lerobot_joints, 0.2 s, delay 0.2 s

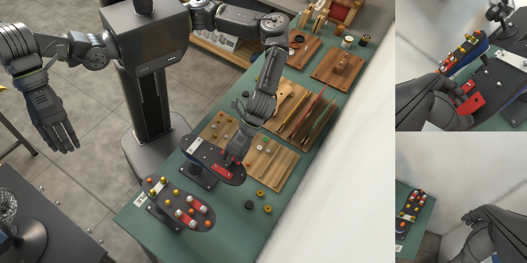R joints 6 122 25 100 -65 76 -158, 434 -368 476, 0 0 -100, 100 0 0, 81, tips 13 -10 103, 18 89 104, 3 90 105, -11 90 102, -24 88 86. L joints 103 27 -106 82 116 -47 -21, 576 20 208, 0 0 -100, -38 93 0, 20, tips 13 -22 104, 21 -54 105, 6 -55 105, -8 -35 52, -18 -34 47. Torso joints 661. Base. Camera 891 -315 1015, -47 30 -83, 52 85 2
{"right_j1.pos": 5.6, "right_j2.pos": 121.9, "right_j3.pos": 25.0, "right_j4.pos": 100.1, "right_j5.pos": -64.6, "right_j6.pos": 75.9, "right_j7.pos": -157.6, "right_grip.pos": 100, "right_thumb_x.pos": 12.5, "right_thumb_y.pos": -10.4, "right_thumb_z.pos": 103.3, "right_index_x.pos": 17.8, "right_index_y.pos": 89.0, "right_index_z.pos": 104.3, "right_middle_x.pos": 3.3, "right_middle_y.pos": 89.6, "right_middle_z.pos": 105.3, "right_ring_x.pos": -10.6, "right_ring_y.pos": 89.9, "right_ring_z.pos": 102.2, "right_little_x.pos": -23.7, "right_little_y.pos": 87.8, "right_little_z.pos": 85.8, "left_j1.pos": 103.3, "left_j2.pos": 27.5, "left_j3.pos": -105.9, "left_j4.pos": 82.2, "left_j5.pos": 115.8, "left_j6.pos": -47.0, "left_j7.pos": -21.4, "left_grip.pos": 25, "left_thumb_x.pos": 12.9, "left_thumb_y.pos": -21.6, "left_thumb_z.pos": 104.3, "left_index_x.pos": 20.6, "left_index_y.pos": -53.7, "left_index_z.pos": 105.4, "left_middle_x.pos": 5.8, "left_middle_y.pos": -54.5, "left_middle_z.pos": 105.0, "left_ring_x.pos": -8.2, "left_ring_y.pos": -34.5, "left_ring_z.pos": 51.8, "left_little_x.pos": -18.0, "left_little_y.pos": -33.8, "left_little_z.pos": 46.8, "t1.pos": 661.2, "forward.pos": 0.0, "left.pos": 0.0, "turn_left.pos": 0.0}

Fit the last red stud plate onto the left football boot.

{"right_j1.pos": 5.6, "right_j2.pos": 122.0, "right_j3.pos": 25.0, "right_j4.pos": 100.1, "right_j5.pos": -64.6, "right_j6.pos": 75.9, "right_j7.pos": -157.6, "right_grip.pos": 100, "right_thumb_x.pos": 12.5, "right_thumb_y.pos": -10.3, "right_thumb_z.pos": 103.3, "right_index_x.pos": 17.8, "right_index_y.pos": 89.0, "right_index_z.pos": 104.3, "right_middle_x.pos": 3.3, "right_middle_y.pos": 89.6, "right_middle_z.pos": 105.3, "right_ring_x.pos": -10.6, "right_ring_y.pos": 89.9, "right_ring_z.pos": 102.2, "right_little_x.pos": -23.7, "right_little_y.pos": 87.8, "right_little_z.pos": 85.8, "left_j1.pos": 102.8, "left_j2.pos": 27.4, "left_j3.pos": -106.0, "left_j4.pos": 82.1, "left_j5.pos": 115.7, "left_j6.pos": -46.7, "left_j7.pos": -21.6, "left_grip.pos": 6, "left_thumb_x.pos": 13.4, "left_thumb_y.pos": -26.5, "left_thumb_z.pos": 103.2, "left_index_x.pos": 20.1, "left_index_y.pos": -50.8, "left_index_z.pos": 104.6, "left_middle_x.pos": 5.7, "left_middle_y.pos": -52.8, "left_middle_z.pos": 104.5, "left_ring_x.pos": -8.2, "left_ring_y.pos": -34.6, "left_ring_z.pos": 51.6, "left_little_x.pos": -17.6, "left_little_y.pos": -33.3, "left_little_z.pos": 47.2, "t1.pos": 661.2, "forward.pos": -0.2, "left.pos": 0.2, "turn_left.pos": 0.0}
